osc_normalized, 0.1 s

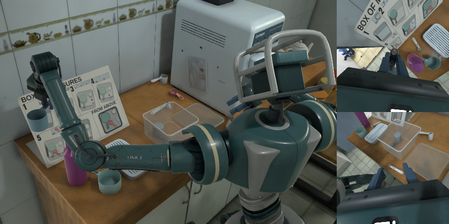R 349 -101 208, 25 72 -65, 94 -34 -1, 53. L 439 607 313, 37 5 -93, -59 -76 -28, 19. Base. Camera -520 607 956, 73 -35 -59, -39 -92 6

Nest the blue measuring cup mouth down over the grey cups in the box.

[0.000, 0.000, 0.000, 0.000, 0.000, 0.000, 0.03, 0.000, 0.000, 0.000, 0.000, 0.000, 0.000, 0.83, -0.018, 0.065, 0.076]
